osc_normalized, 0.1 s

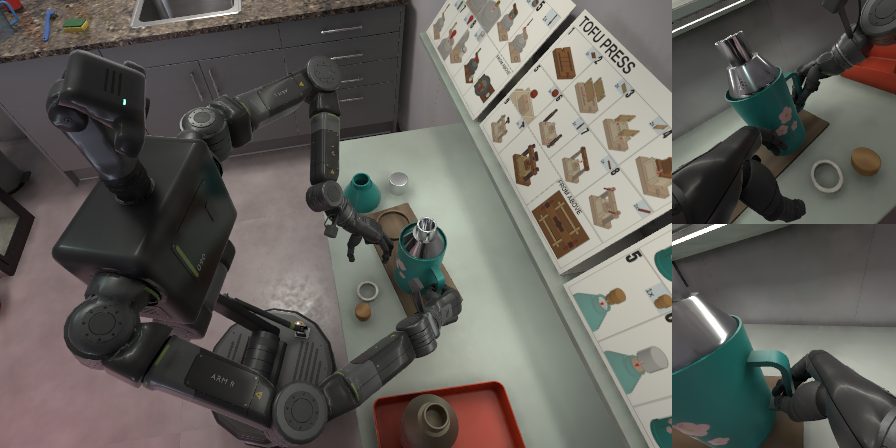R 552 112 896, -24 67 -71, 94 34 0, 0, tips 15 41 124, 24 50 125, 6 50 126, -10 41 60, -22 41 54. L 374 172 916, 4 -26 -96, -99 -16 0, 72, tips 15 -3 125, 23 -91 125, 6 -91 125, -10 -41 66, -21 -40 59. Base. Camera 445 -368 1849, -15 56 -82, 98 17 -7

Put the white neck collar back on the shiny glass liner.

[0.000, 0.000, 0.000, 0.000, 0.000, 0.000, 1.00, 0.000, 0.000, 0.000, 0.000, 0.000, 0.000, 0.000, 0.000, 0.000, 0.000, 0.000, 0.000, 0.000, 0.000, 0.000, 0.011, -0.082, -0.076, 0.051, 0.005, -0.028, -0.52, 0.000, 0.000, 0.000, 0.000, 0.000, 0.000, 0.000, 0.000, 0.000, 0.000, 0.000, 0.000, 0.000, 0.000, 0.000, 0.000, 0.000, 0.000]
